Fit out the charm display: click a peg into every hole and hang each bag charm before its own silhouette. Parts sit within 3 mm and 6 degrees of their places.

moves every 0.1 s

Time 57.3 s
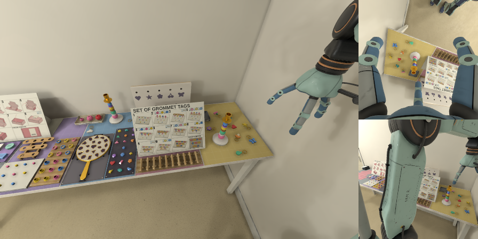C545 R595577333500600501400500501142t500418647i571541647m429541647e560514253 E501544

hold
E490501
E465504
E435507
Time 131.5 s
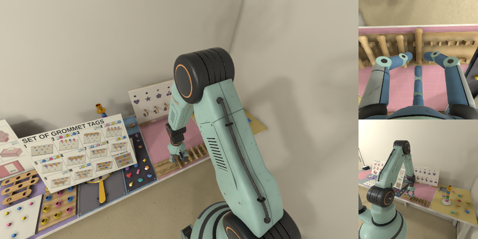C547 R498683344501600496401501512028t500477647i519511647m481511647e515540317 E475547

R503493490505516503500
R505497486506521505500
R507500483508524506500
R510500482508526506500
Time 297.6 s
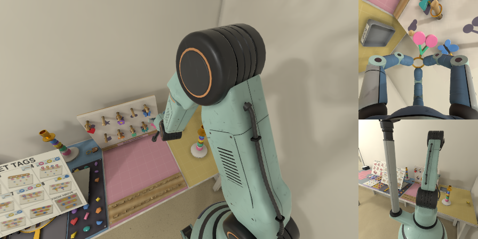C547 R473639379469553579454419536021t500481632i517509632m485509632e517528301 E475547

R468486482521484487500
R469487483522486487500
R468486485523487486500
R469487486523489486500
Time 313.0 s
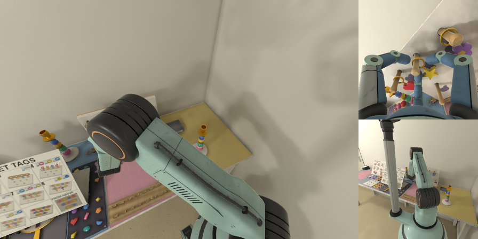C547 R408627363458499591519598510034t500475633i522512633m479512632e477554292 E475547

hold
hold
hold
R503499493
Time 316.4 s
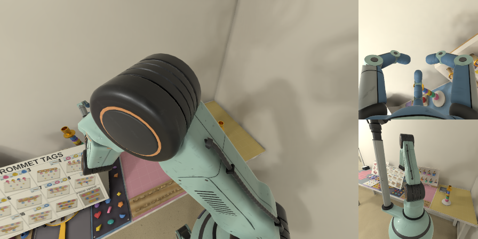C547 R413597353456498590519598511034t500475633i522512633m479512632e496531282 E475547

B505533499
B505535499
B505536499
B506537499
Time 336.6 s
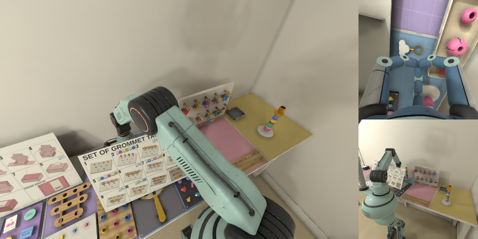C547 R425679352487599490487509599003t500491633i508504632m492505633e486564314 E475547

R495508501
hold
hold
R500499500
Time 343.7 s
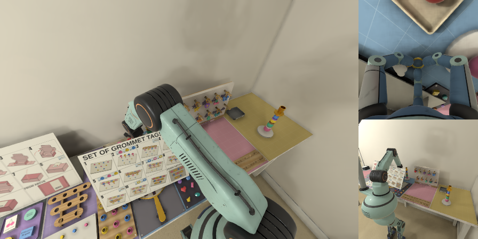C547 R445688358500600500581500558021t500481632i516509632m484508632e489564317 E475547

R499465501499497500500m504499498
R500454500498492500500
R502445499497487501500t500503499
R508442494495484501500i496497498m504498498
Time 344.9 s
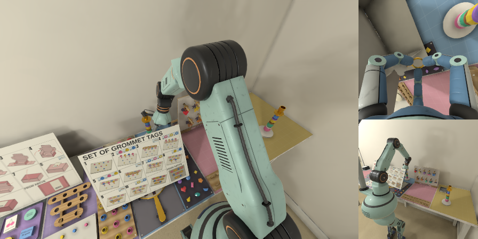C547 R475649359482595473551532580021t500481632i515509632m484509632e518537315 E475547

R548532522510500514500
R552528515516501512500
R557521509519501509500
R561511507518500506500
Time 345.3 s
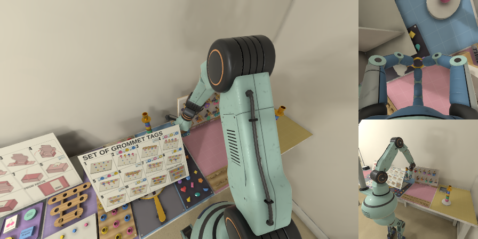C547 R501662367463593496546522586021t500481632i515509632m484509632e532535318 E475547

R563503509516499506500
R561498513514499507500
R560495517514499508500
R558495521516500508500
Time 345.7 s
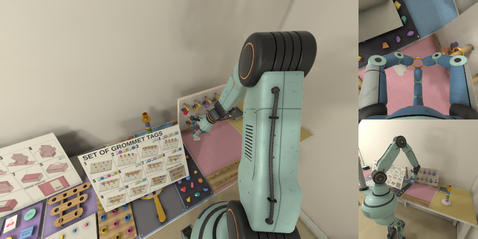C547 R527660374452586516544508589021t500481632i515509632m484509632e548533318 E475547

R558496525517501508500
R557497529519502508500
R554498531520503508500t500504497m504499498
R554499533522505508500
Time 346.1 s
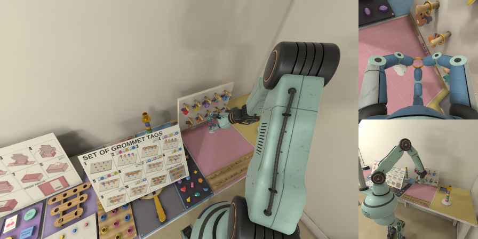C547 R552659388443572541548488587021t500481632i515509632m484509632e565538321 E475547

R552499533524506508500
R552500534527507507500
R551501534528507506500
R545501532528508505500
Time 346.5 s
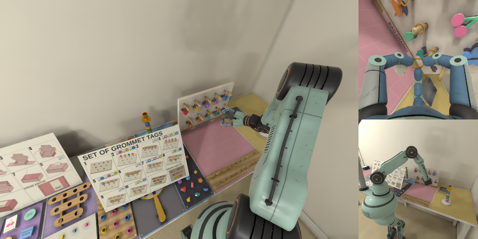C547 R572658402442548566557465574021t500481632i515510632m484509632e583552327 E475547

R540502530529510504500
R532502525529510503500
R525502520528509503500
R513502514522507502500
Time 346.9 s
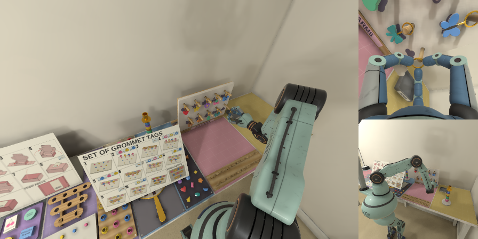C547 R589657414452509587568441543021t500481632i515510632m484509632e594571332 E475547

R504502508515505502500
R499500503507502501500
hold
hold
hold
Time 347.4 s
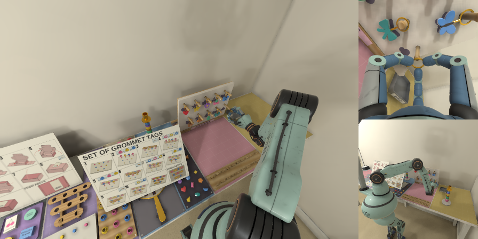C547 R589657415455500589570438535021t500481632i515510632m484509632e595578334 E475547

R499501500
hold
Rt500503498i496496497
R499500501
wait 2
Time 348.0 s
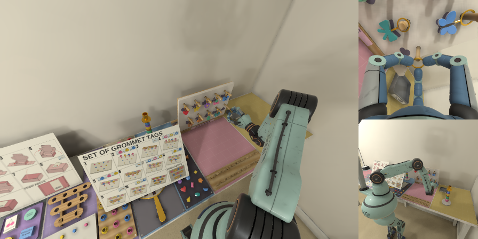C547 R589657416455500589570438535021t500481632i515509632m484509632e594578334 E475547

hold
R498501503503501497500
R496502508506501494500
R494502514505500495500
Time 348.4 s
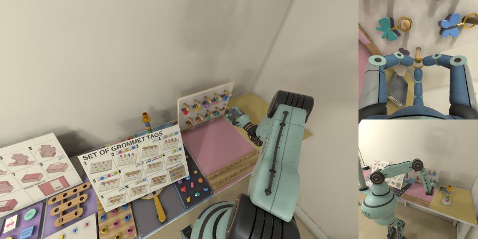C547 R588658418455497589567433532021t500481632i515509632m484509632e593580335 E475547

R493501517503500497500
R492500516
R493501513
R494502511
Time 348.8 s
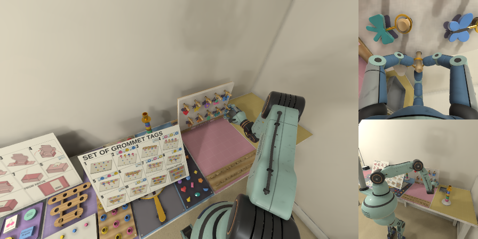C547 R585658425455497589566431530021t500481632i515509632m484509632e590582338 E475547

R495502508t500503499i497497498m503499499
R498501505t500501500i499499500m501499500
Rt500499500i501501500m499501500
Rt500496500i503502500m497502500
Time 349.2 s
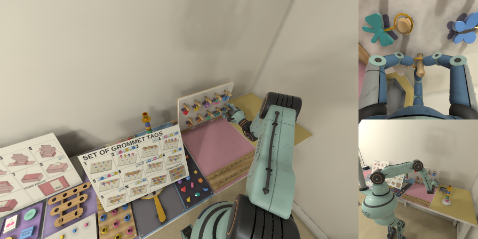C547 R584659426455497589566431530021t500481632i516510632m484509632e589583338 E475547

Rt500494500i505503500m495503500
hold
Ri504502500m497502500
hold
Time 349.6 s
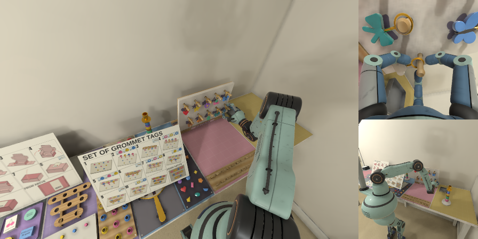C547 R584659426455497589566431530032t500475632i521512632m479512632e589583338 E475547

hold
hold
hold
hold
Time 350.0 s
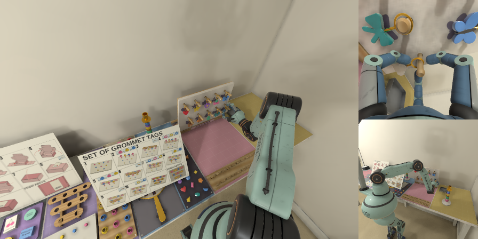C547 R584659426455497589566431530034t500475633i522513632m479512632e589583338 E475547

Rt500500501
Rm499500501
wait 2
R504498493
R508497486
R511498479500501500500
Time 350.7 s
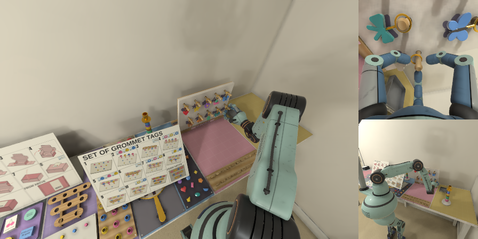C547 R586658422456497590566431530034t500475633i522513632m478512633e591582337 E475547

R512499476499500500500
R508498480498496501500
R501496486495492503500
R489492486491485505500
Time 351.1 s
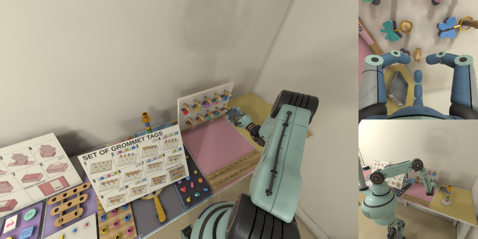C547 R588657414449500586565435539034t500475633i522513632m478512633e595578334 E475547

R478487482488479507500
R470482478486476507500
R463479475484475506500
R458477474483475505500
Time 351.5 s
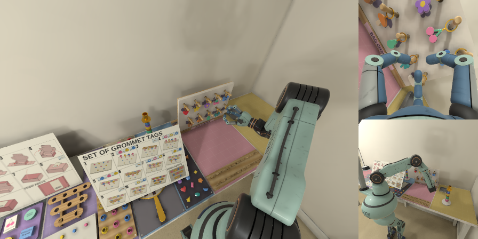C547 R573649403422510562551453572034t500475633i522513632m478512633e594570331 E475547

R456476474482475503500
R454476474481476501500
R453476474480477499500
R450475474480478496500
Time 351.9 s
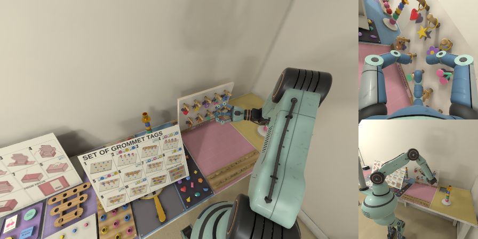C547 R552639391407523527522478595034t500475633i522513632m478512633e584557330 E475547

R450476475480479493500
R449476475480480491500
R447477475480482489500
R445478475482484486500
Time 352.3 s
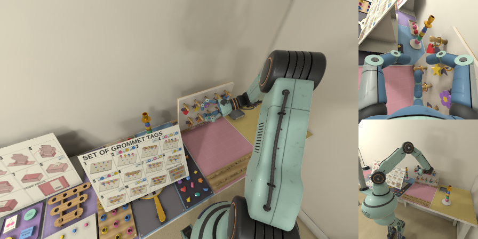C547 R530629378409541492494507600034t500475633i522513632m478512633e568544326 E475547

R446479476484485484500
R446480476486486483500
R445482476488487482500
R444484476491487481500
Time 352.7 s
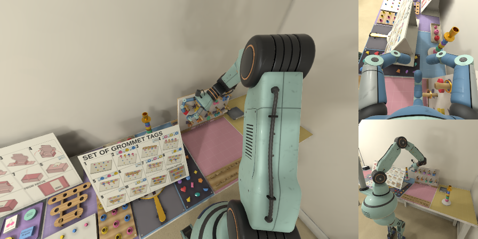C547 R506622367427559465480530593034t500475633i522513632m478512633e550535320 E475547

R444485476494487480500
R444488475498487480500
R443491473501487481500
R444494472503487481500
